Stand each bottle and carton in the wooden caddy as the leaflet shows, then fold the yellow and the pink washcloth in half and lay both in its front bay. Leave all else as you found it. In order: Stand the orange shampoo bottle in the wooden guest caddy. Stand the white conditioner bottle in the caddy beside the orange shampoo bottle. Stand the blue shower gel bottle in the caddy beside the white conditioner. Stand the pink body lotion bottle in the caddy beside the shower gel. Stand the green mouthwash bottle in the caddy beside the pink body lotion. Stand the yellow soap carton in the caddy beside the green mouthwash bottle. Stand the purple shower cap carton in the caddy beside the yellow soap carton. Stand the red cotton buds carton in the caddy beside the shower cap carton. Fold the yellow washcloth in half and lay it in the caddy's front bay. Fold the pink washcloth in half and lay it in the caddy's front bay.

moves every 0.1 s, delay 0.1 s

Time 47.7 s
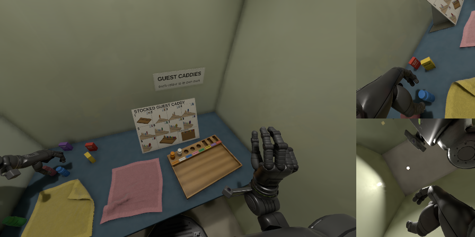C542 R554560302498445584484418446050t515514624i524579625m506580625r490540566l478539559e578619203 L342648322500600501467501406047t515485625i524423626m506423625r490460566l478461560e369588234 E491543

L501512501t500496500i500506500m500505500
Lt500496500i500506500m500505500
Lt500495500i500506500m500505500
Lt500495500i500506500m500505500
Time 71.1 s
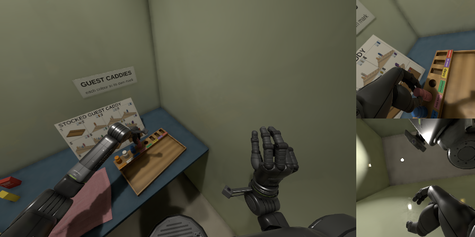C542 R554559302498445584484418446050t515514624i524579625m506580625r490540566l478539559e577619202 L437645361500600500512500401015t515471624i524440626m506442625r490457556l478459551e400608269 E491543

L500505501
L500505500
L500506500
L500506500
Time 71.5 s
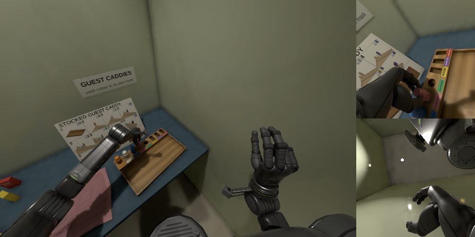C542 R554559302498445584484418446050t515514624i524579625m506580625r490540566l478539559e577619202 L437647361500600500511500401015t515471624i524440626m506442625r490457556l478459551e401609269 E491543

L500506500
L500505500
L500505500
L500505501m501504499
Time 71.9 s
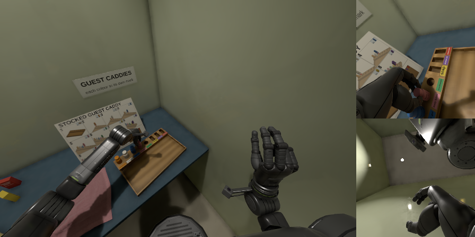C542 R554559302498445584484418446050t515514624i524579625m506580625r490540566l478539559e577619202 L437649361500600500512500401015t515471624i524440626m506442625r490457556l478459551e401610268 E491543

L500505501
L500505501
L500500500
hold
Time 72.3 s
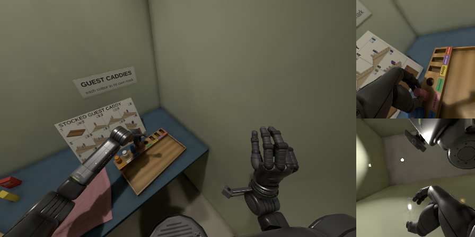C542 R554559302498445584484418446050t515514624i524579625m506580625r490540566l478539559e577619203 L437650362500600501512501401015t515471624i524440626m507442625r490457556l478459551e401610268 E491543

hold
hold
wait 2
E502500
E517500
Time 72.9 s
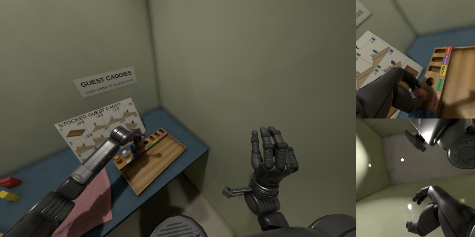C542 R554559302498445584484418446050t515514624i524579625m506580625r490540566l478539559e577619202 L437650361500600500512500401015t515471624i524440626m507441626r490457556l478459551e401610268 E491543

E544500
E579500
E611500
E633500
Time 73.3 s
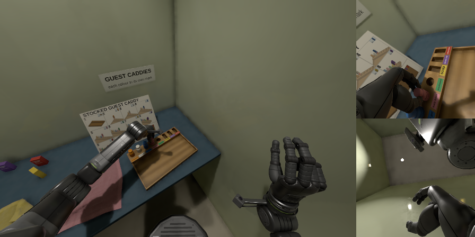C542 R567559290514445582474418450050t515514624i524579625m506580625r490540566l478539559e570619187 L464650371500600500492500400015t515471624i524440626m507441626r490457556l478459551e411610286 E503543

E642500
E635500
E614500
E581500
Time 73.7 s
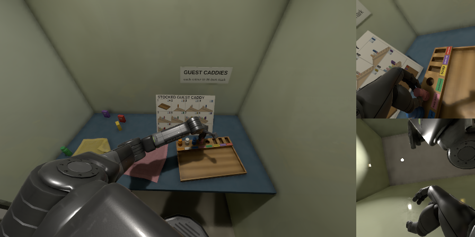C542 R588559243557445562451418472050t515514624i524579625m506580625r490540566l478539559e536619155 L546650367500600500439500421015t515471624i524440626m507441626r490457556l478459551e455610325 E535543

hold
hold
hold
hold
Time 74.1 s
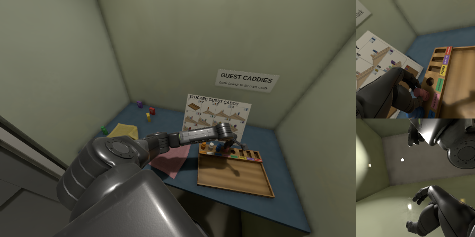C542 R589559224569445548446418483050t515514624i524579625m506580625r490540566l478539559e519619149 L574650354500600500424500436015t515471624i524440626m507441626r490457556l478459551e477610332 E548543

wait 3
L500499500t501493499i499505499m500503499
Lt500499500i500501500m500501500
L500498500500500499500t500501500i500499500m500499500
Lt500501500i500498500m500498500
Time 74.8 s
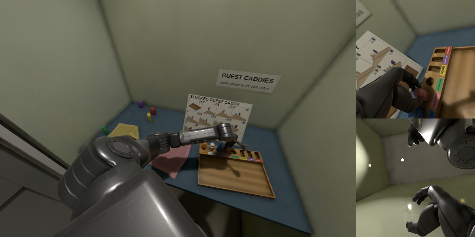C542 R589559224569445548446418483050t515514624i524579625m506580625r490540566l478539559e519619149 L574650354500600500423500436017t515473625i525440626m507441626r490457556l478459551e477610332 E548543

Lt500502500i500498500m500497500
L501498501t500502500i500497500m500497500
L501497501t500507500i500491500m500489500r500502502l500501502
L501495500t500511499i499486499m500485499r500502506l500502505
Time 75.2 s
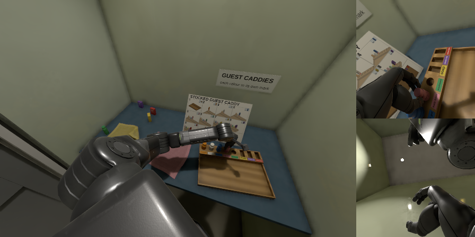C542 R589559224569445548446418483050t515514624i524579625m506580625r490540566l478539559e519619149 L574649354501600500423501436023t514475625i525436626m507437626r490457556l478459551e476610332 E548543

L500485500t500515499i499483499m500483499r500500505l500501504
L497475501500499500500t501512500i499487500m499487500r500500503
L481472505500494500500t501506500r500500502l501501503
L463478507499489501500t500501500r500500502
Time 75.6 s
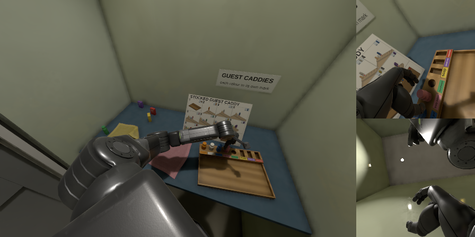C542 R589559224569445548446418483050t515514624i524579625m506580625r490540566l478539559e518619149 L573643354501600500424501435057t515490624i524418626m506418625r490459561l478460555e475609334 E548543

L447487511499485501500t500499500r500500502l501501503
L440495512500483500500r500500502
L438499513500482500500r500500502
L438500512500481500500l500499501e449493499
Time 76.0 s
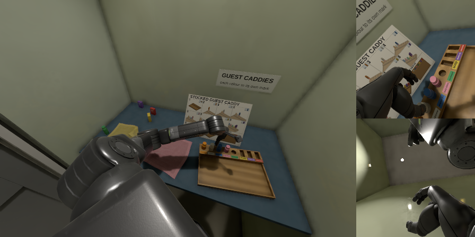C542 R589559224569445548446418483050t515514624i524579625m506580625r490540566l478539559e519619149 L554639358501600500438501421058t515490624i523417626m506417626r490459564l479461559e458608335 E548543

L439500512499481501500r500501501
L440500512499482501500r500501501
L440500513499482501500
L440500513500482501500
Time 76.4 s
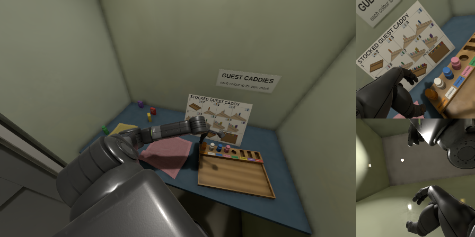C542 R589559224569445548446418483050t515514624i524579625m506580625r490540566l478539559e519619149 L534639362501600500456501410058t515490624i523417626m506417626r490460566l479461559e444605334 E548543

L440500513500481501500
L440500513500481501500
L440500512500481501500e455465495
L440500512500482501500e456460494
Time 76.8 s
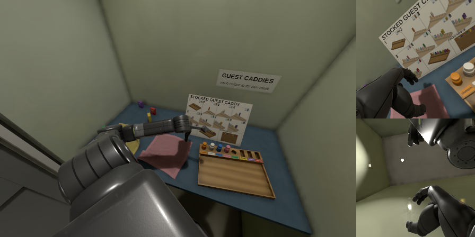C542 R589559224568445548446418483050t515514624i524579625m506580625r490540566l478539559e519619149 L510639367501600500480500402058t515490624i523417626m506417626r490460566l479461559e426597331 E548543

L440499512500482501500
L441499513499482500500
L441499512499482500500e468474480
L441500512500482501500e471494469
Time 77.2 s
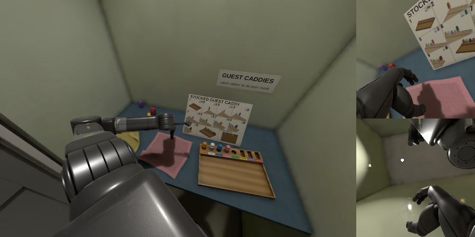C542 R589559224568445548446418483050t515514624i524579625m506580625r490540566l478539559e519619149 L487639372501600500503500400058t515490624i523417626m506417626r490460566l479461559e411582329 E548543

L439500512500481501500e474508461
L438499513500481501500e478511460
L439499513500481501500e482510463
L439499512500482502500e486509467
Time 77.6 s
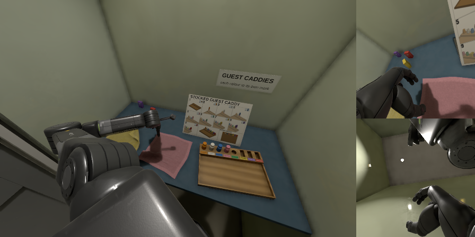C542 R589559224568445548446418483050t515514624i524579625m506580625r490540566l478539559e520619149 L464639376502600500527499404058t515490624i523417626m506417626r490460566l479461559e401582316 E548543

L439499512500482501500e491514467
L440499512500481501500e496520469
L440500512500481501500
L441500512500482501500
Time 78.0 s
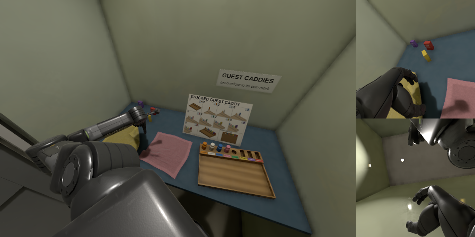C542 R589559224569445548446418483050t515514624i524579625m506580625r490540566l478539559e520619149 L438638382501600500552499415058t515490624i523417626m506417626r490460566l479461559e397588301 E548543

L441499513500482501500
L440499512500482501500e498500493
L440499512500481501500e498498497
L440499512500481501500e499497501
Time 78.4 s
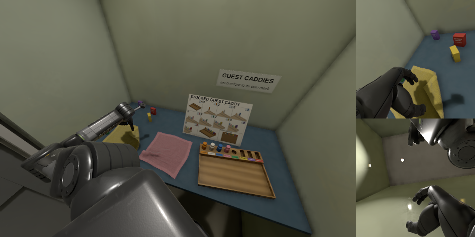C542 R590559224569445548446418483050t515514624i524579625m506580625r490540566l478539559e520619149 L415639386501600499571499429058t515490624i523417626m506417626r490460566l479461559e396589298 E548543

L441499513500482501500e500497505
L441499513500482501500e501497508
L442499512500482501500e502496511
L446498511501483501500e503495514
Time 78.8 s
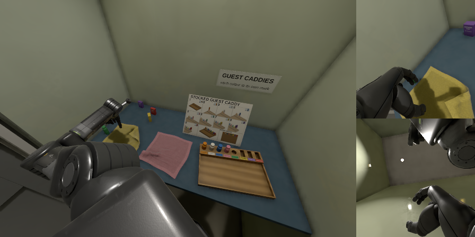C542 R590559224569445548446418483050t515514624i524579625m506580625r490540566l478539559e520619149 L392639391501600499586499448058t515490624i523417626m506417626r490460566l479461559e397588302 E548543

L453498510501485501500
L460498509500487501500
L464498508500489500500
L467498507500490501500
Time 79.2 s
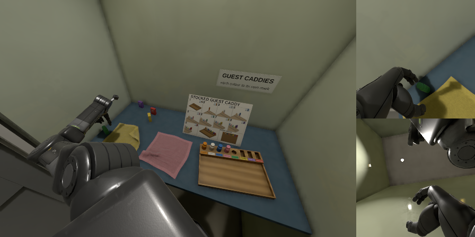C542 R590559224569445548446418483050t515514624i524579625m506580625r490540566l478539559e520619149 L375639394501600499593499464058t515490624i523417626m506417626r490460566l479461559e398586306 E548543

L479499504500493501500
L491498502
hold
L502498500
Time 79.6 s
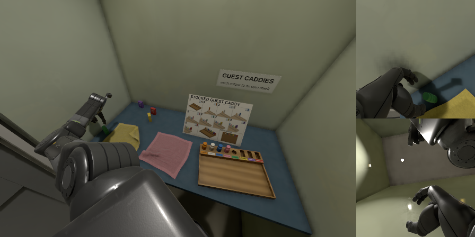C542 R590559224569445548446418483050t515514624i524579625m506580625r490540566l478539559e520619149 L366639396501600499596499473058t515490624i523417626m506417626r490460566l479461559e400584311 E548543

hold
hold
hold
L503498500
L503498500
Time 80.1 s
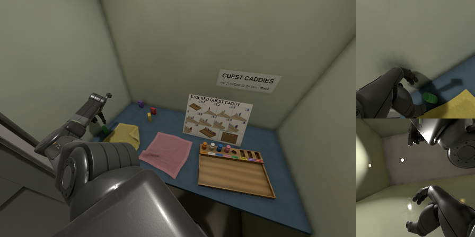C542 R590559224569445548446418483050t515514624i524579625m506580625r490540566l478539559e520619149 L366639396501600499596499473058t515490624i523417626m506417626r490460566l479461559e400585311 E548543

hold
hold
L501508500t500497500i500502499m500503499
L502517500t500494500i500504499m500505499
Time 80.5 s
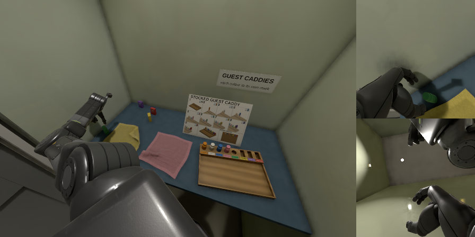C542 R590559224569445548446418483050t515514624i524579625m506580625r490540566l478539559e520619149 L366639396501600499596499473058t515490624i523417626m506417626r490460566l479461559e400585311 E548543

L502524500501500500500i500505500m500505500
L501524500t500495500i500505500m500504500
L501522500t500496500i500505500m500504500
L501518500t500496500i500505500m500505500e503503503
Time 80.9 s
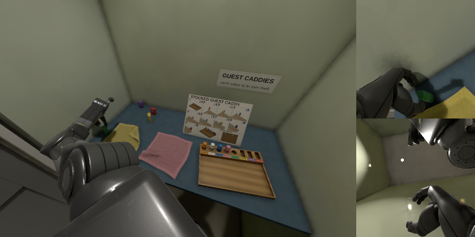C542 R590559224569445548446418483050t515514624i524579625m506580625r490540566l478539559e520619149 L366648396501600500596499473046t515484624i523423625m506423625r490460566l479461559e401587311 E548543

L502511500t500496500i500504500m500504500
Lt500496500i500504500m500504500
Lt500496500i500504500m500504500
Lt500496500i500504500m500504500
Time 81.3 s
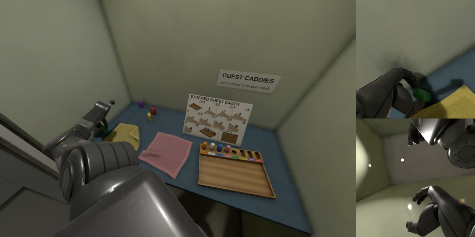C542 R590559224569445548446418483050t515514624i524579625m506580625r490540566l478539559e520619149 L367652396501600500596499473036t515479624i523428625m506428625r490460566l479461559e402588312 E548543

Lt500496500i500504500m500504500
Lt500496500i500504500m500504500
Lt500496500i500504500m500504500
Lt500496500i500504500m500504500
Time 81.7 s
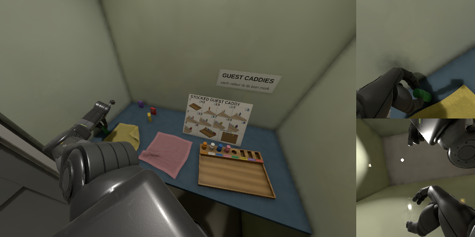C542 R590559224569445548446418483050t515514624i524579625m506580625r490540566l478539559e520619149 L367652396501600500596499473026t515474624i523434625m506433625r490460566l479461559e402588312 E548543

Lt499496500i500504500m500504500
Lt499496500i500504500m500504500
Lt500496500i500504500m500504500
Lt500501500i500502500m500499500
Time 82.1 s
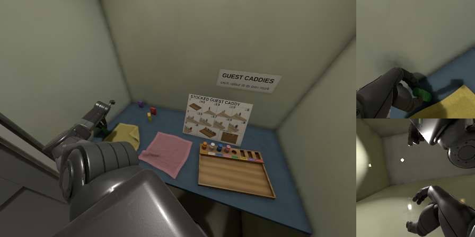C542 R590559224569445548446418483050t515514624i524579625m506580625r490540566l478539559e520619149 L367652396501600500596499473018t515471625i524438625m506438625r490460566l479461559e402588312 E548543

Lt501495498m500501499
Lt501490497i500502499m500503498r500500498l500500498
Lt501488497i499503498m500505498r500500497
L501498499t500492499m500504499r500500497l501500497
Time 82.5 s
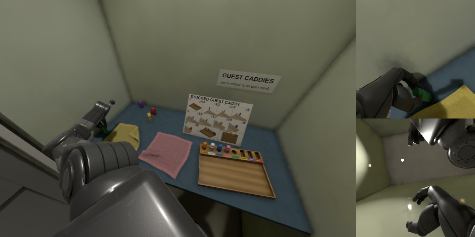C542 R590559224569445548446418483050t515514624i524579625m506580625r490540566l478539559e520619149 L367652396501600500596499473016t515469624i524438625m506438625r490460564l479461558e402588312 E548543

Li499504499r500500497
Lt500493498r500500497l501499498
Lr500500497l500500498
Lt500492498r500500497l500500498
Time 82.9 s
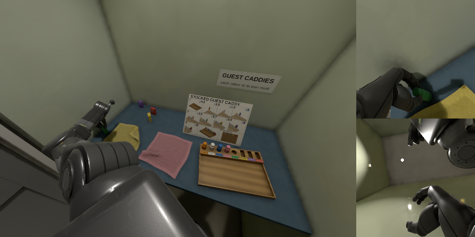C542 R590559224569445548446418483050t515514624i524579625m506580625r490540566l478539559e520619149 L366652396501600500596499473016t515469624i523438625m506438625r490460561l479460555e402588312 E548543

Ll500500498
Lm500505498r500499497l500499498e503505500
L501498500t501491498l500499498e507512500
Lt501491497l500499498e511518500
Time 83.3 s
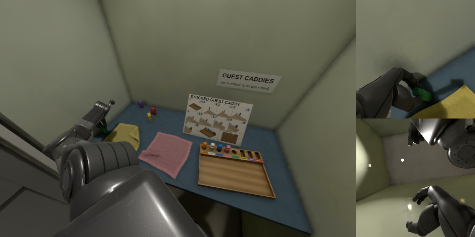C542 R590559224569445548446418483050t515514624i524579625m506580625r490540566l478539559e520619149 L366652396501600500596499473016t515469624i523438625m506438625r491459557l479459552e403590312 E548543

L501499500500500501500i499505498r499499499e513520500
Ll500499499e513519501
hold
Lt500490497r500498499
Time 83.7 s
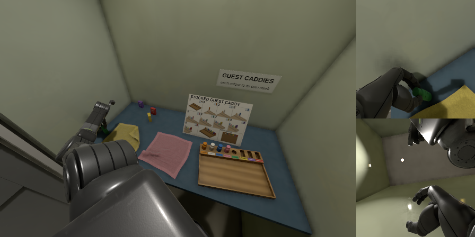C542 R590559224569445548446418483050t515514624i524579625m506580625r490540566l478539559e520619149 L366652396500600500596500473016t515469624i523439625m506438625r490458556l478458551e407596312 E548543

hold
Lm500505498
hold
hold
L502488500
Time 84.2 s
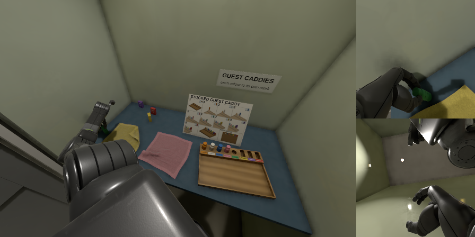C542 R590559224569445548446418483050t515514624i524579625m506580625r490540566l478539559e520619149 L366652396500600500596500473016t515469624i523439625m506438625r490457556l478458551e408597312 E548543

L502474500
L507458500500502500500
L516450499500503500500
L531454498500507500500
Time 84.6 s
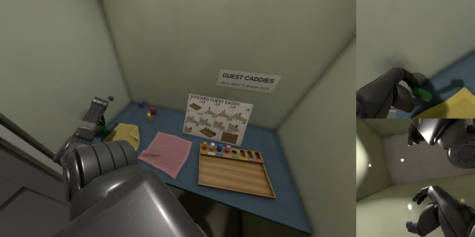C542 R590559224569445548446418483050t515514624i524579625m506580625r490540566l478539559e520619149 L367642396500600500596500472016t515469624i523439625m506438625r490457556l478458551e406595311 E548543

L547468498500510500500
L557483497499513500500
L563492497499514500500
L563496497499514499500e502507493
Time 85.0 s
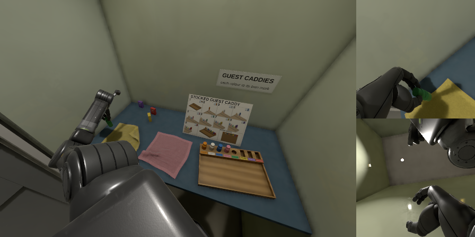C542 R590559224569445548446418483050t515514624i524579625m506580625r490540566l478539559e520619149 L384631395500600500591501459016t515469624i523439625m506438625r490457556l478458551e404596307 E548543

L564498497500514499500e502505496
L564498497500515499500
L565497497500515500500
L564496497499514499500
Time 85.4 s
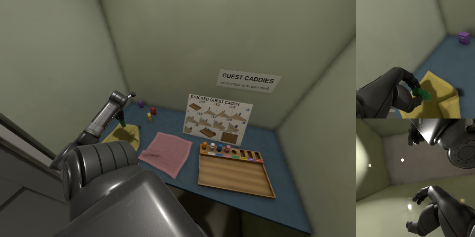C542 R590559224569445548446418483050t515514624i524579625m506580625r490540566l478539559e520619149 L408630394500600500582500443016t515469624i523439625m506438625r490457556l478458551e405598306 E548543

L564496497499514499500
L564497498499515499500e506499513
L564497498500515500500e507497515
L563497497500514500500e509497518
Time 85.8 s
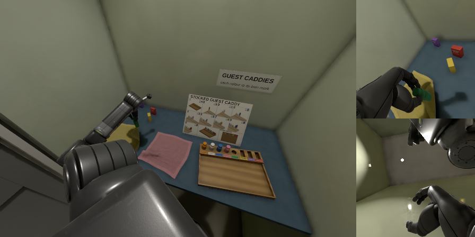C542 R589559224569445548446418483050t515514624i524579625m506580625r490540566l478539559e520619149 L432629393500600500570500428016t515469624i523439625m506438625r490457556l478458551e408599309 E548543

L563496497500514499500e511497520
L564496497500514499500
L564496497500515499500
L563496497500515500500
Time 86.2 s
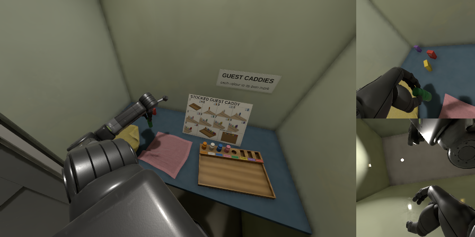C542 R589559224569445548446418483050t515514624i524579625m506580625r490540566l478539559e520619149 L458628391500600500554500416016t515469624i523439625m506438625r490457556l478458551e414597320 E548543

L563496496500515499500
L564496496500514499500
L564497494499514499500
L564496492500514500500
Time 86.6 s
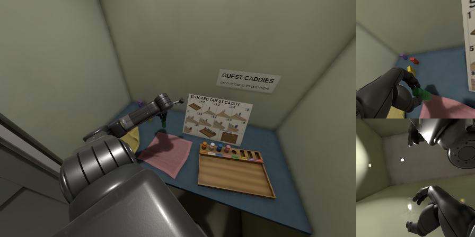C542 R589559224569445548446418483050t515514624i524579625m506580625r490540566l478539559e519619149 L478627390500600500539500408016t515469624i523439625m506438625r490457556l478458551e420597327 E548543

L563496490500515500500
L562497487500515499500
L562497485500515499500
L561497483500515499500
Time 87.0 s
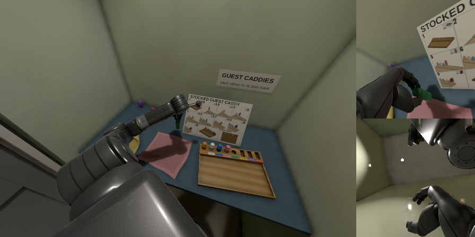C542 R589559224569445548446418483050t515514624i524579625m506580625r490540566l478539559e519619149 L501626386500600500521500402016t515469624i523439625m506438625r490457556l478458551e434600334 E548543

L561496481500515500500
L560497479499514500500
L559497477500514500500e542505505
L559497476500514499500
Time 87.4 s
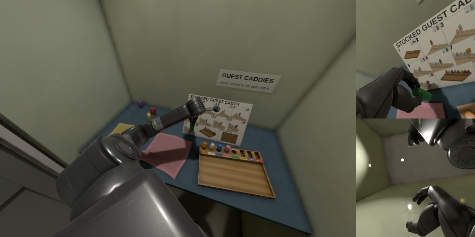C542 R589559224569445548446418483050t515514624i524579625m506580625r490540566l478539559e519619149 L524625378500600499502499400016t515469624i523439625m506438625r490457556l478458551e451604337 E548543

L558496475500515499500
L558497475499515499500
L558496475500514500500
L558497475500514500500
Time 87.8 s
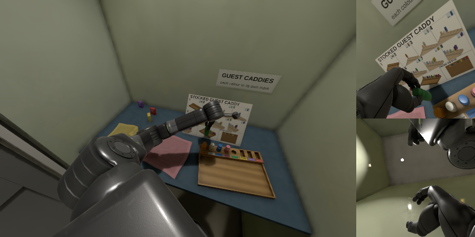C542 R589559224569445548446418483050t515514624i524579625m506580625r490540566l478539559e519619149 L545624369500600499483499402016t515469624i523439625m506438625r490457556l478458551e466606337 E548543

L558497475500514500500
L557498475500515499500
L557498475500514499500e540493493
L552504477500513499500
